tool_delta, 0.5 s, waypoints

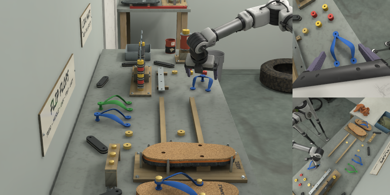R 237 652 1839, 19 79 58, 95 0 -31, 104. Camera 711, 0 38 93, 100 0 0

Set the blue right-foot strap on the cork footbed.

R487500528501499499494
